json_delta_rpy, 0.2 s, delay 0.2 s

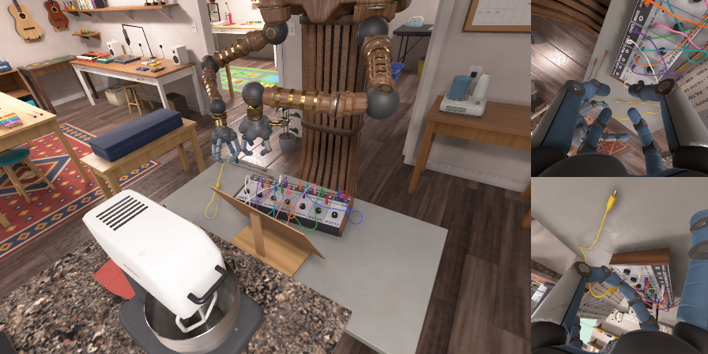R 588 -220 153, 41 46 -78, -54 82 20, 4, tips 0 -11 163, 139 0 163, 0 13 164, -139 0 163. L 589 -26 290, -23 -26 -94, 19 93 -30, 52, tips 0 36 179, 36 0 178, 0 -35 179, -36 0 179. Base. Camera 1362 641 879, -62 -51 -59, -58 81 -9

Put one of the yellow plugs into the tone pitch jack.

{"right": {"position": {"x": 3.1, "y": 8.4, "z": 15.4}, "rotation": {"roll": 0.6, "pitch": -6.5, "yaw": 4.0}, "grip": 0.00}, "left": {"position": {"x": 25.4, "y": -33.9, "z": 18.3}, "rotation": {"roll": -1.7, "pitch": 5.4, "yaw": 5.1}}}
